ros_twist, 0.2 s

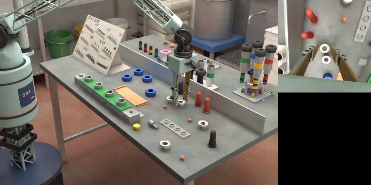R 973 189 46, 0 0 -100, -48 -88 0, 61. Base. Camera 1433 -1360 939, -36 80 -47, 91 41 0

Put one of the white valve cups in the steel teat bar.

twist: {linear: {x: 0.000, y: 0.000, z: 0.000}, angular: {x: 0.00, y: 0.00, z: 0.00}}
gripper: {position: 0.040}
cmd_vel: {linear: {x: 0.000, y: 0.000}, angular: {z: 0.00}}
